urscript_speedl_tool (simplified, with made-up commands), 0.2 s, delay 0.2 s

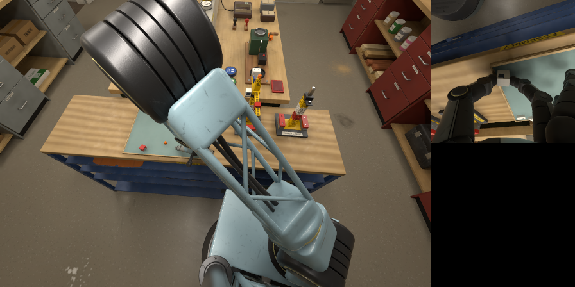R -72 839 425, 9 96 25, -93 -1 38, 22, tips 0 -24 176, 30 123 159, 0 22 178, -30 123 159. Base. Camera 1697, 0 87 49, 100 0 0

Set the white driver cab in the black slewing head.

speedl(in_tool([-0.044, -0.015, -0.103, 0.00, 0.00, 0.00]), a=5)
rq_move(245)
set_thumb([0.000, 0.000, 0.000])
set_index([0.000, -0.024, 0.018])
set_middle([0.000, 0.000, 0.000])
set_ring([0.000, -0.022, 0.017])
set_base([0.000, 0.000, 0.00])
